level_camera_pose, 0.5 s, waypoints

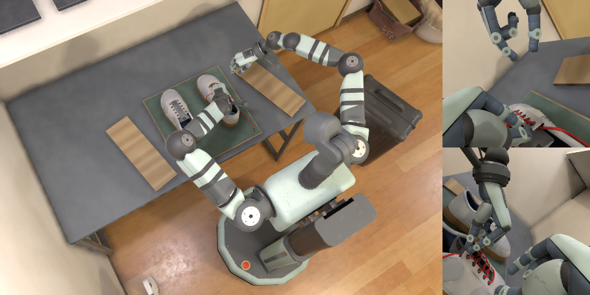R 144 1322 812, -28 95 -12, -92 -30 -25, 9, tips 13 24 105, 13 54 105, 5 37 63, -8 34 56. L 96 1381 739, 18 96 22, 29 16 -94, 0, tips 11 -36 105, 15 -43 105, 5 -37 55, -8 -34 50. Base. Camera 2260, 6 94 35, 100 -6 0
R536830453472595488408470475009t500500500i500500500m500500500r500500500 L524845435518596522529516406000t500500500i500500500m500500500r500500500 B500500500

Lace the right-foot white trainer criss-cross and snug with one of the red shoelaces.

Rt500499500i500501500m499500500r500499499 L526843435537585539533527410000t502490497i501510496m500499498r500499499
